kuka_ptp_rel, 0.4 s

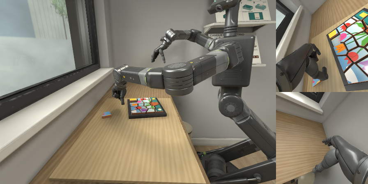R joints 122 45 -102 115 -106 85 -94, 485 -177 256, 0 -1 -100, 97 -26 0, 96, tips 15 -12 123, 21 106 124, 4 106 125, -13 107 122, -28 104 102. L joints 72 63 -73 88 96 -53 -33, 539 320 69, 5 4 -100, -64 76 0, 32, tips 16 -15 108, 16 -79 109, 6 -44 74, -10 -40 65, -21 -39 59. Torso joints 259. Base. Camera 94 1006 395, 42 -85 -31, -90 -43 -3

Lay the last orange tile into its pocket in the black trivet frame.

R: PTP_REL {A1 0.06, A2 0.06, A3 0.02, A4 0.13, A5 0.02, A6 0.05, A7 0.06}
L: PTP_REL {A1 -0.96, A2 -5.71, A3 3.27, A4 -20.48, A5 6.43, A6 -4.06, A7 -11.58}
L: GRIP(32.3)
